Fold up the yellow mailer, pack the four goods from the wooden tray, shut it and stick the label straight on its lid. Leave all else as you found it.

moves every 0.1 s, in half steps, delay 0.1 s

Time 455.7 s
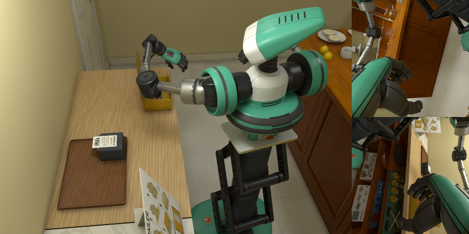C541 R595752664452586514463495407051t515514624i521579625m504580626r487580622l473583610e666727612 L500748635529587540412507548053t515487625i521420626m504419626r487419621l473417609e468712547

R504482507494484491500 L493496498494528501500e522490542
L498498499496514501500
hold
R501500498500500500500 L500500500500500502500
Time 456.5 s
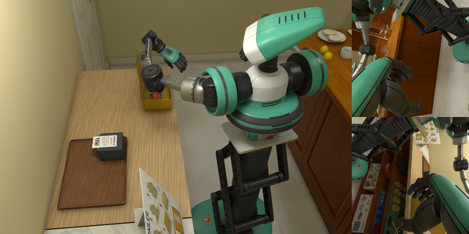C541 R596749665455589506472492404051t515513624i521579625m504580626r487580622l473583610e659723617 L499748634534589532422507562053t515487625i521420626m504419626r487419621l473417609e472710555

B506492515
B510487523
B514483530
B518478537
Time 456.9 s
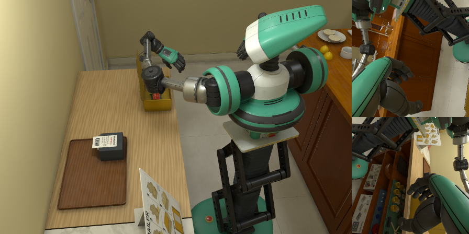C541 R591749669455589504477493403051t515513624i521579625m504580626r487580622l473583610e658723623 L496748634532588534418507557053t515487625i521420626m504419626r487419621l473417609e473710554

B521475545
B524471552
R500500502 B527468558
B530465564
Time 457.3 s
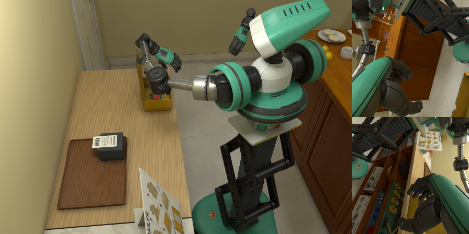C541 R580749682454589498490493401051t515513624i521579625m504580626r487580622l473583610e652723643 L490748633527589538411507546053t515487625i521420626m504419626r487419621l473417609e478710551

B533462569
B535459573
B537458577
B538457580
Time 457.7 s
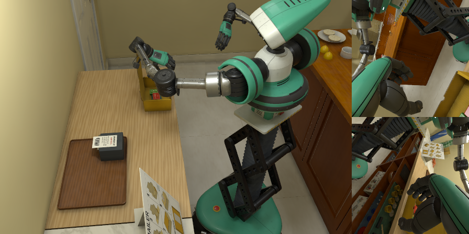C541 R559749696456589488511493401051t515513624i521579625m504580626r487580622l473583610e638723673 L481748630518589543404507526053t515487625i521420626m504419626r487419621l473417609e486710547

B540455583
B541454585
B541454585
B541454585
